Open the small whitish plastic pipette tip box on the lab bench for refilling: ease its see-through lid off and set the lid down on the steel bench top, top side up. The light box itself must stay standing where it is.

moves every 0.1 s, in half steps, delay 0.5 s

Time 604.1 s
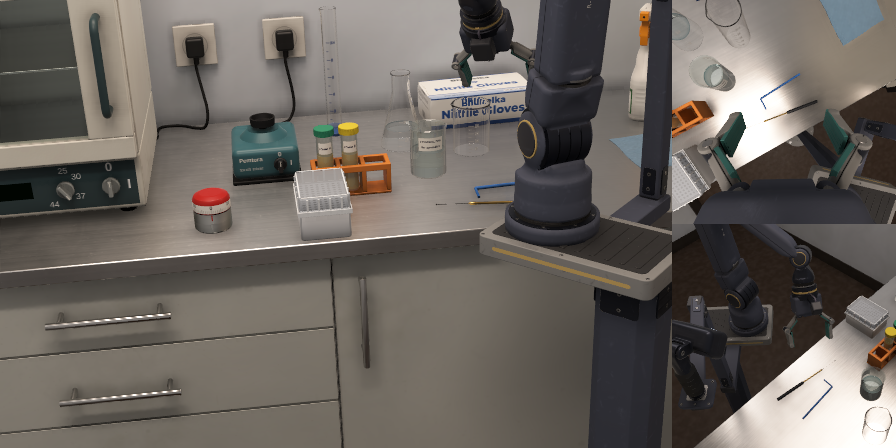C525 R557637671526587542593489464096e570555586

hold
R490500497499498502500
R474500492499494506500
R451500486499490511500
R427502479497486514500
R407504473496482516500
R391508466496480519500
R379512461496478519500
R378516460497478514500
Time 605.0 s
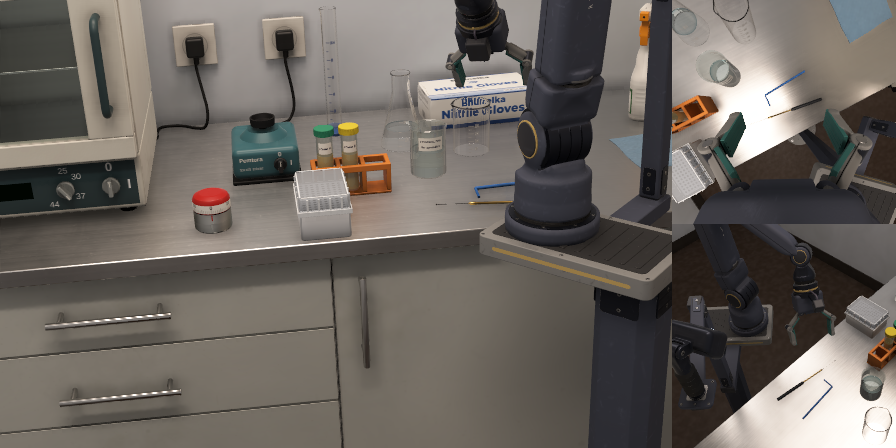C525 R553637670522588543594492467096e571555586

R380522460499480506500
R380526460500480500500
R382534461498480496500
R386544465498482495500
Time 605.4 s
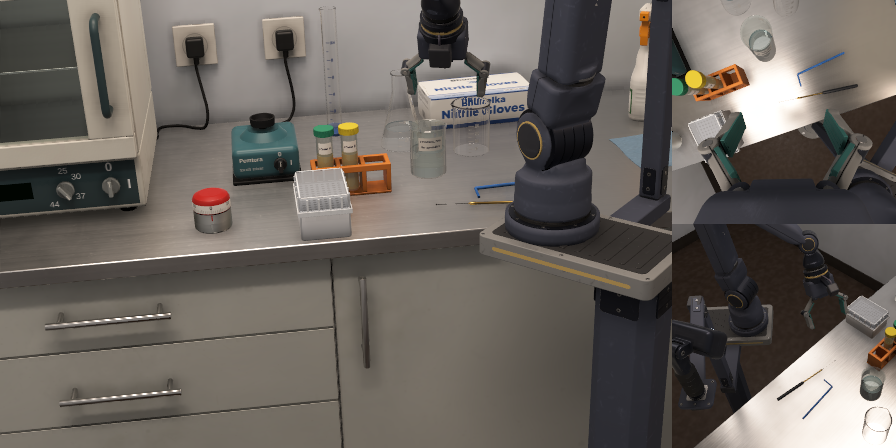C525 R532638664506590543598503480096e572555587

R402556474500484496500
R422562488500486496500
R449558501499490497500
R474546508500492500500
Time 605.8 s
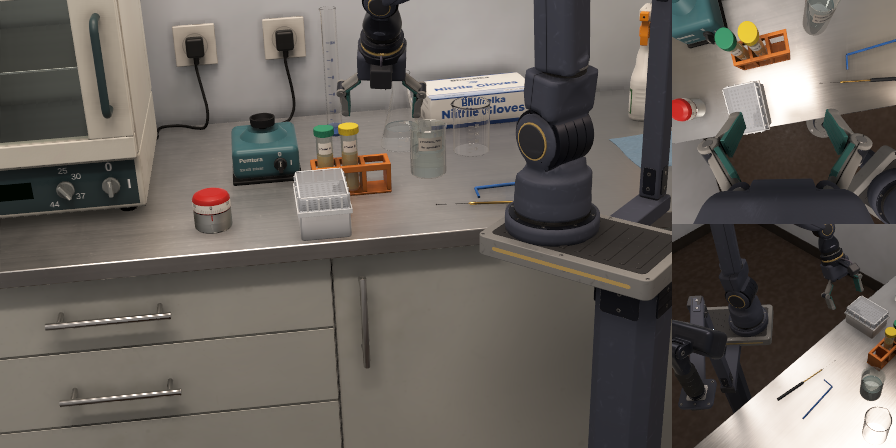C525 R505643655497591542600505495096e565553597

R491528508500496500500
hold
R499502502
hold
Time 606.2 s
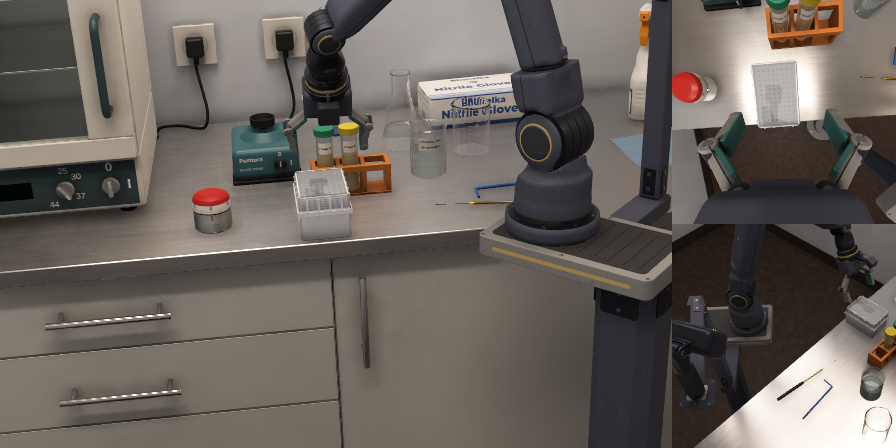C525 R486655651497591541600500506096e547557615

hold
R501506503
R500514504
R498526508
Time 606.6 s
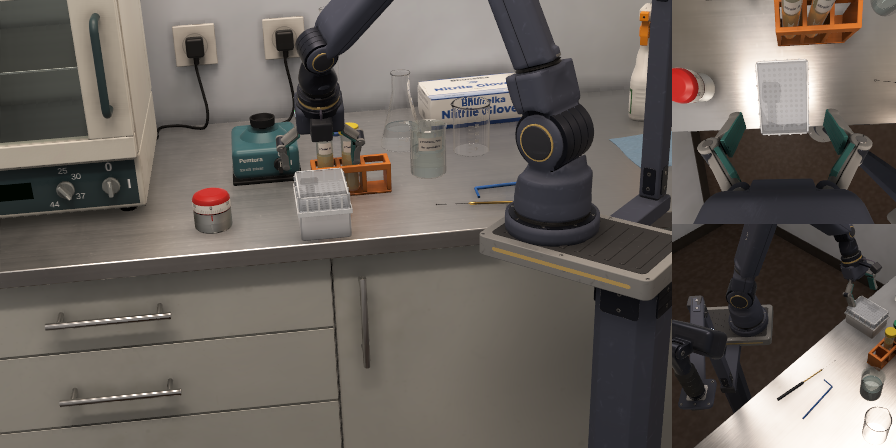C525 R484660652497591541600500508096e542559620

R497536514
R497538517
R498536515500500500484
R499530513
R500520509
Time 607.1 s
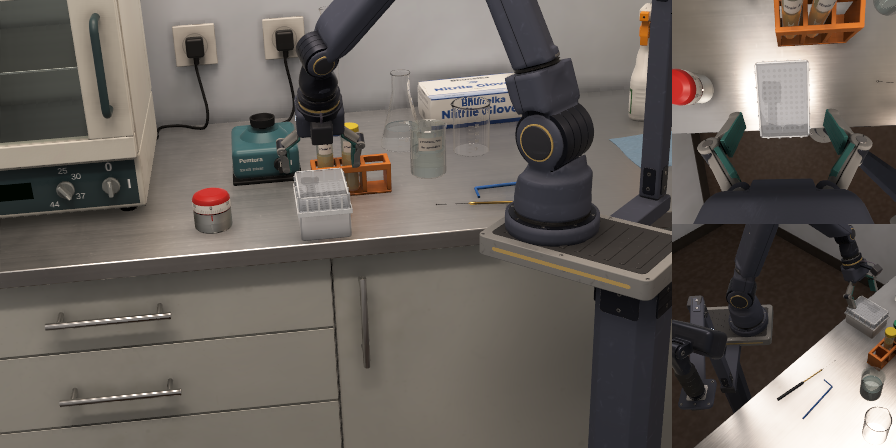C525 R484662653497591541600500508096e541560621

R500510504
hold
R500500500
hold
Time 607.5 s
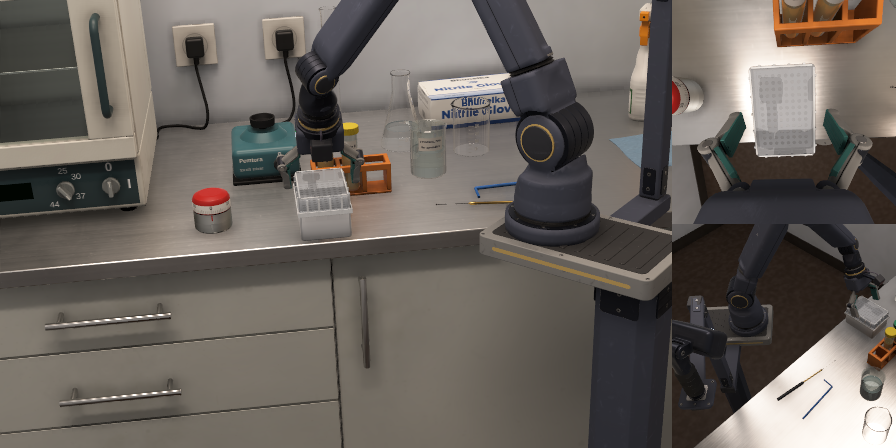C525 R483670656497591541600500508096e536563625

hold
hold
R500494500
R500488500
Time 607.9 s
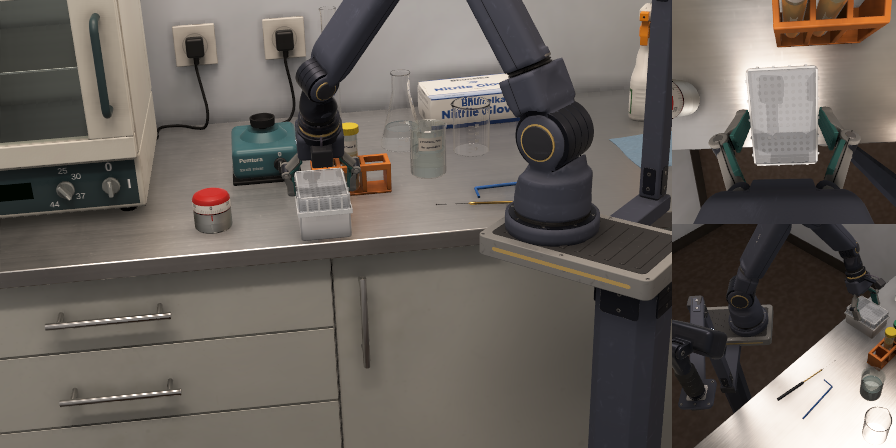C525 R483672657497591541600500508083e534564626

R500480500
R500476500
R500476500
R500478500
R500486500
hold
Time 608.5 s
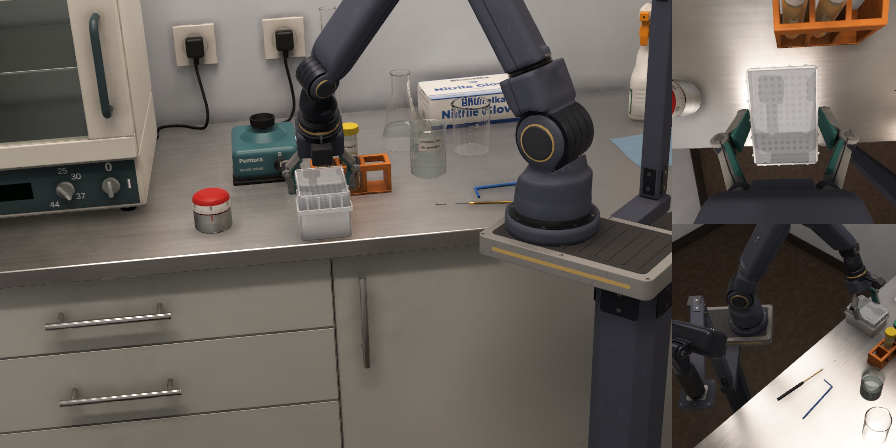C525 R483671657497591541600500508082e535564626

hold
hold
R514496503
R530492508
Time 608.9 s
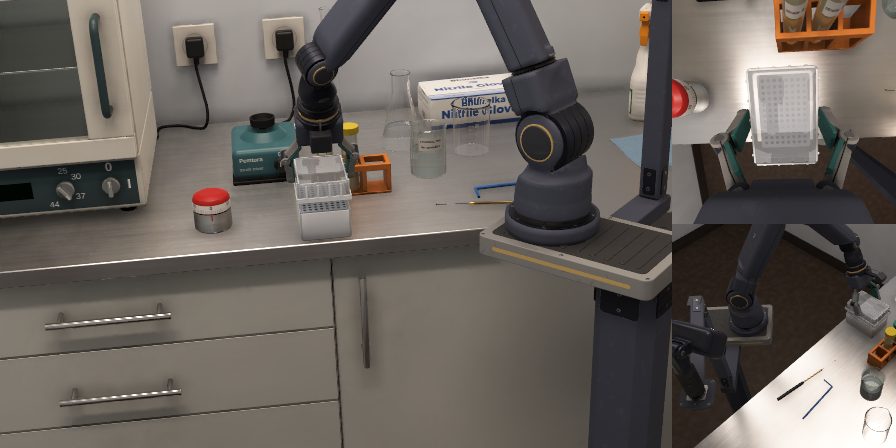C525 R483666657497591541600500508082e538562624

R550492513
R567494515
R578498517
R582504517
R576516516
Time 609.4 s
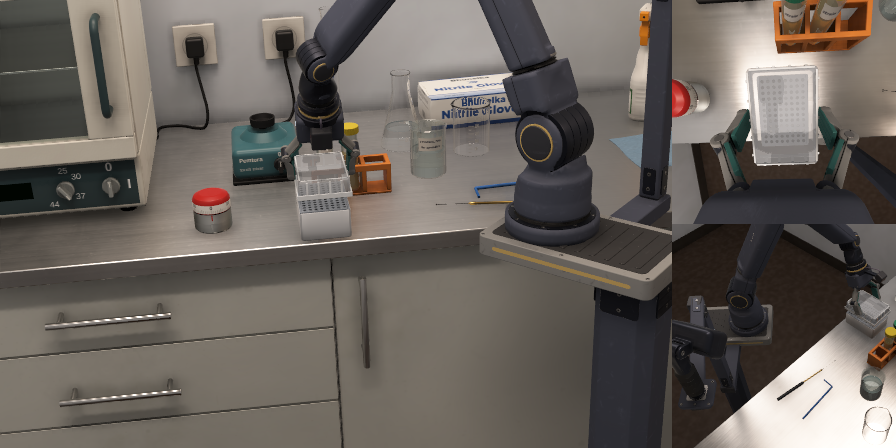C525 R484665657497591541600500508082e539561624

R563530515
R543544509
R525550505
R512548502
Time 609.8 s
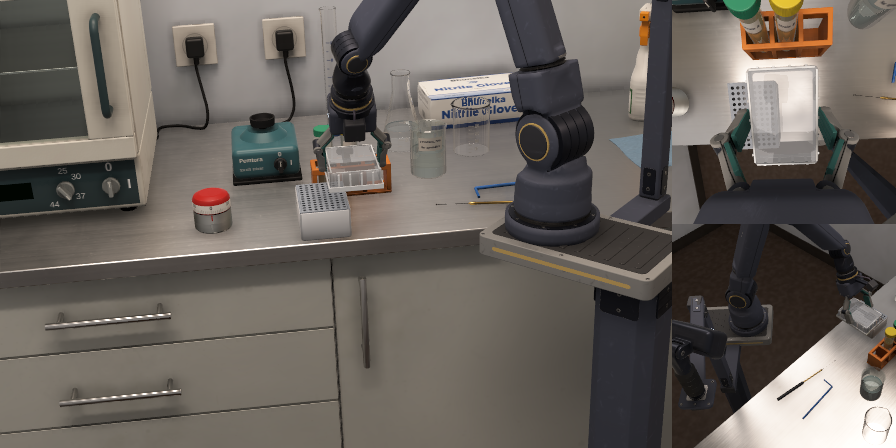C525 R498664661497591541600500508082e548557619

R504544500e469518538
R503538499
R500530500
R500520500
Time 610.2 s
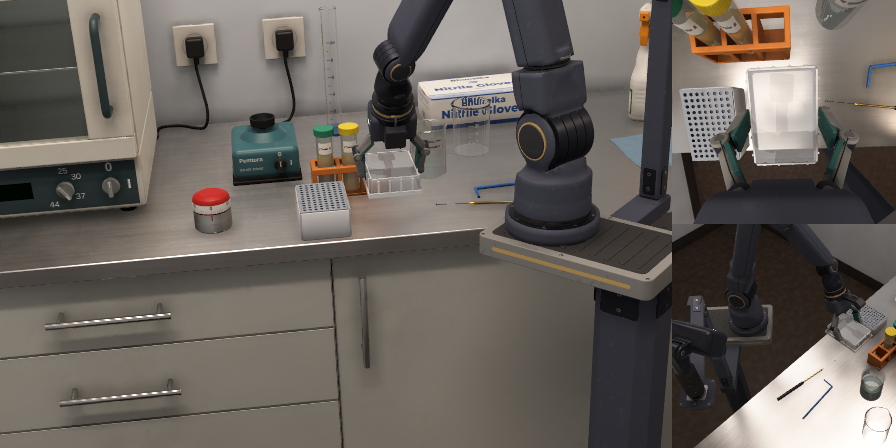C525 R512670664496591541600500508082e551557619

R500514500
hold
R500502500
hold
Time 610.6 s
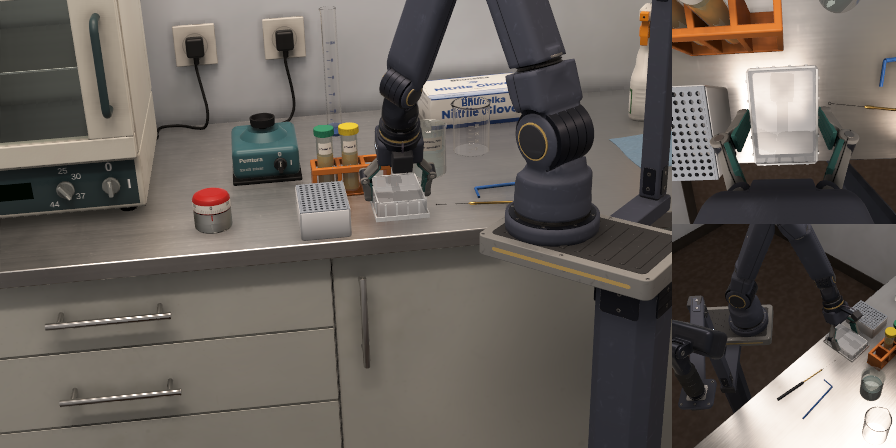C525 R514680664497591541600500508082e544560626

hold
R500500500
hold
hold
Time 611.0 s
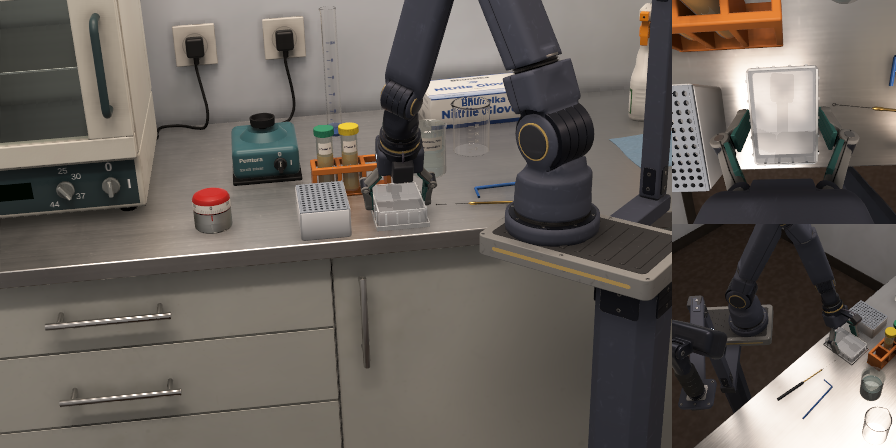C525 R514683664497591541600500508082e542562629

hold
R500500500500500500512
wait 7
R500496500
R500482496
R501464494
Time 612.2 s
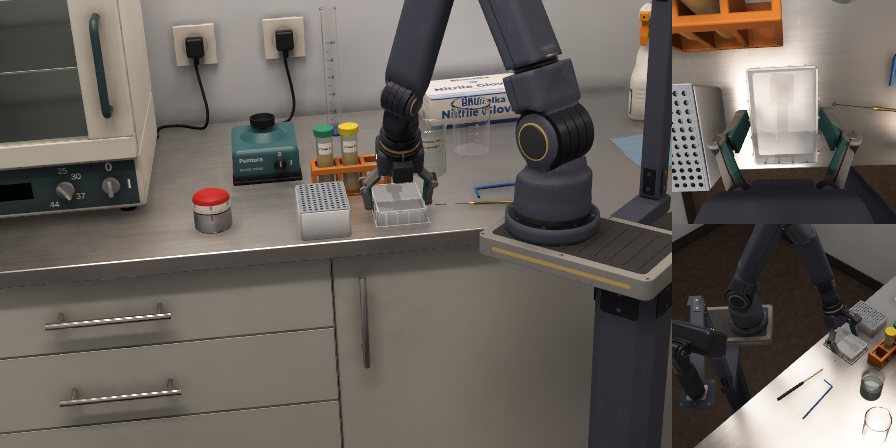C525 R514683664497591541600500508089e542562629

R501446489
R502434485
R501430482
R501436482
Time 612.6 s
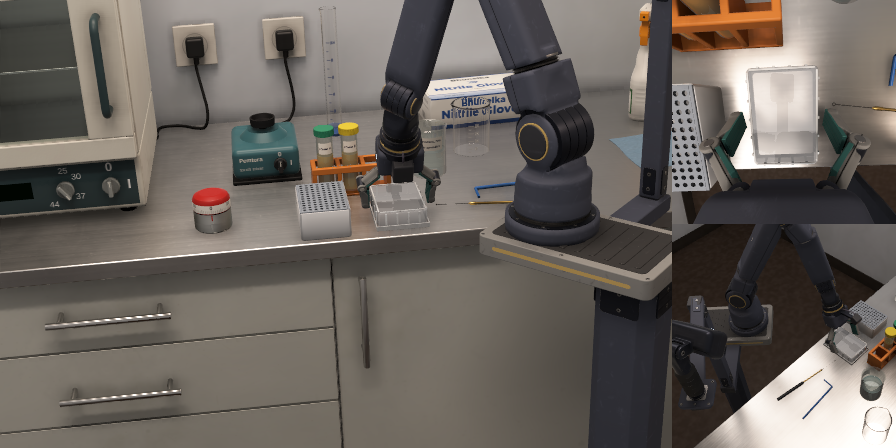C525 R514683664497591541600500508094e542562629

R501450482
R501466487
hold
R500498500
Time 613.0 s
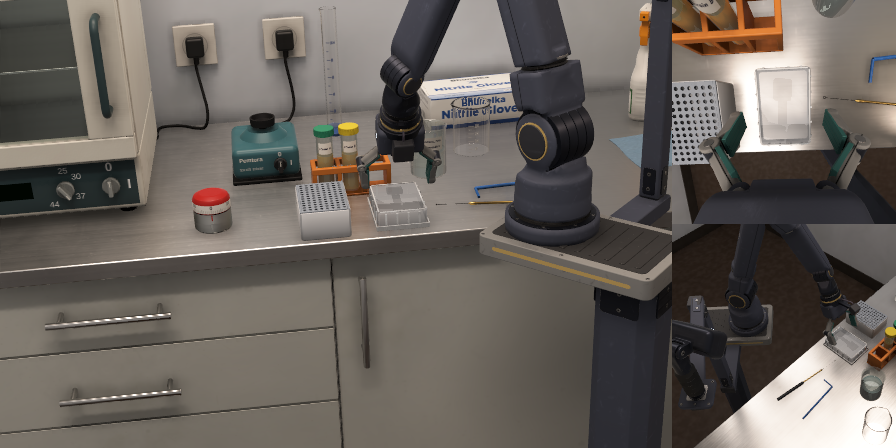C525 R514672661497591542600500508094e551557618

hold
hold
hold
hold
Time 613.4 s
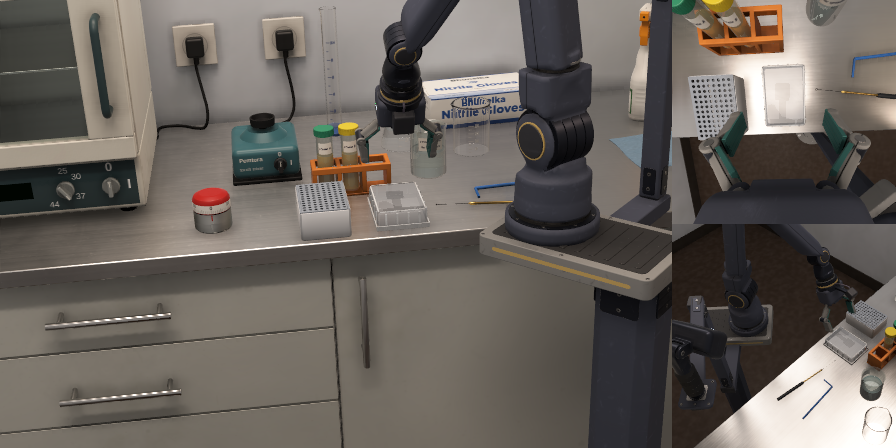C525 R515660658497591541600500508094e559554606

hold
hold
hold
hold
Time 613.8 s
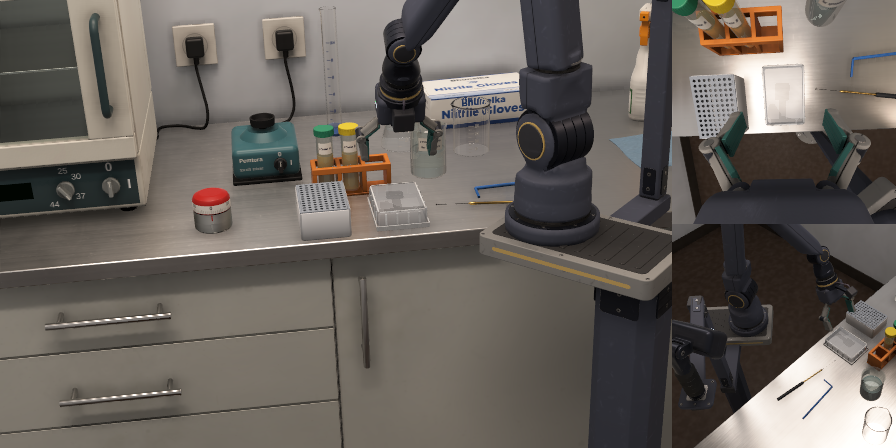C525 R515660658497591541600500508094e559554606

hold
hold
hold
hold
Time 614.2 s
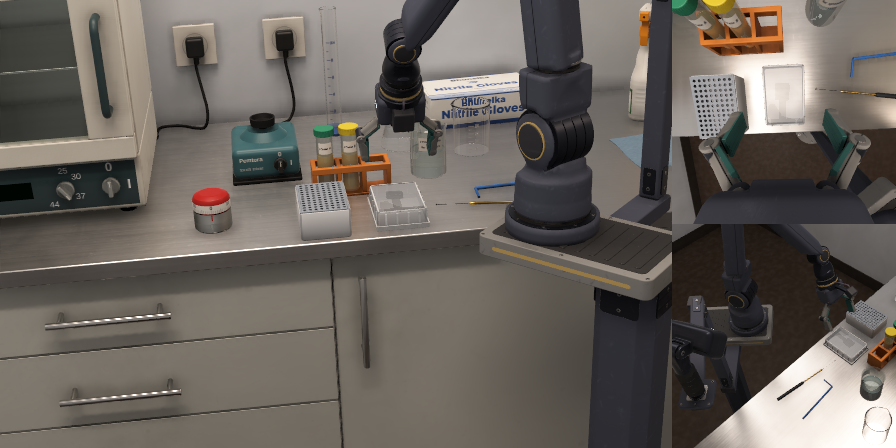C525 R515660658497591541600500508094e559554606

done
